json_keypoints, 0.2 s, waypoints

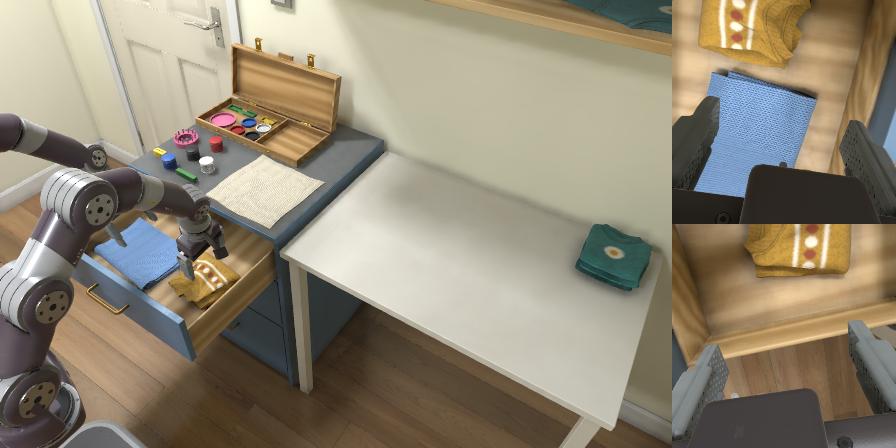R 524 -108 841, 11 17 -98, 99 0 11, 94. L 500 116 843, 11 -25 -96, -99 -1 -11, 94. Base. Camera 10 -854 1751, 60 42 -68, 57 -82 0
{"right": {"points": [510.6, -128.3, 958.8, 467.2, -107.8, 835.1, 580.0, -107.4, 847.6]}, "left": {"points": [487.4, 145.8, 958.3, 443.7, 115.9, 836.6, 556.7, 116.6, 848.9]}, "base": [0.0, 0.0, 0.000]}

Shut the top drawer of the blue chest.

{"right": {"points": [511.8, -128.4, 958.7, 467.6, -108.2, 835.1, 580.5, -108.1, 846.9]}, "left": {"points": [488.0, 146.2, 958.8, 443.9, 116.4, 837.1, 557.0, 116.9, 849.2]}, "base": [0.0, 0.1, 0.000]}
